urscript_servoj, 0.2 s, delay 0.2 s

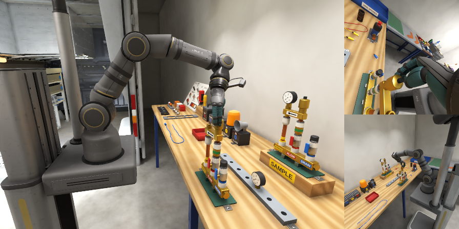R joints 7 26 6 81 -32 96 129, 457 -113 262, 1 0 -100, -60 -80 0, 0, tips 4 49 96, 22 47 105, 8 47 106. Torso joints 586. Base. Camera 188 -637 447, 20 94 -27, 98 -21 -1
servoj([0.1179, 0.4514, 0.1035, 1.4194, -0.5625, 1.6717, 2.2560])
rq_move(255)
set_thumb([0.004, 0.049, 0.096])
set_index([0.022, 0.047, 0.105])
set_middle([0.008, 0.047, 0.106])
set_torso([0.586])
set_base([0.000, 0.000, 0.0000])

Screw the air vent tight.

servoj([0.1459, 0.2196, 0.1584, 1.7479, -0.7147, 1.2737, 1.8322])
rq_move(94)
set_thumb([0.013, 0.000, 0.104])
set_index([0.021, 0.067, 0.105])
set_middle([0.005, 0.066, 0.106])
set_base([0.000, 0.000, 0.0001])
